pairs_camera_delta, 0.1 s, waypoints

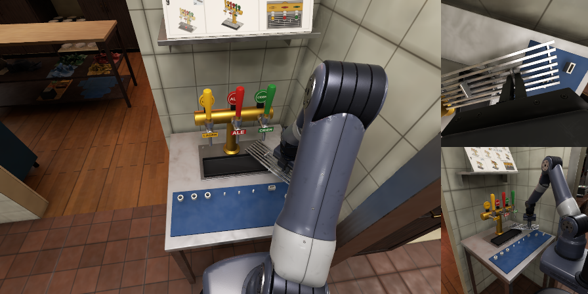R 269 94 827, 15 57 81, 64 56 -52, 5. Base. Head -8 47. Camera 756, 0 -68 -74

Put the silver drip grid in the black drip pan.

position x=-40 y=+7 z=-7 rotation rx=+2.7 ry=-9.6 rz=-13.6 grip=-5 | base forward=+0 left=+0 turn_left=+0.0 | head pan=+0.2 tilt=-0.1
